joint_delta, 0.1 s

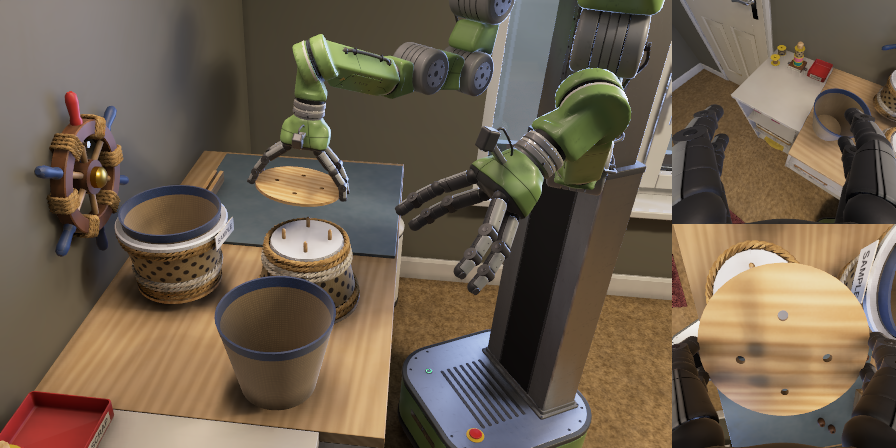R joints -21 11 80 20 44 -128 97, 585 -5 1019, 16 4 -99, 85 -51 12, 126, tips 18 -90 135, 18 91 136, -18 91 136, -18 -91 135. L joints 44 -9 86 57 69 -111 96, 559 470 1177, 79 0 -62, 0 -100 0, 126, tips 18 74 147, 18 -74 147, -18 -74 147, -18 74 147. Torso joints 730. Base. Camera 933 1034 1613, -32 -79 -53, -93 37 2

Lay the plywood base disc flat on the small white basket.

R468617381444499516485500t500506503i500492504m500488506r500513507 L501500500500501499500500 B500500500
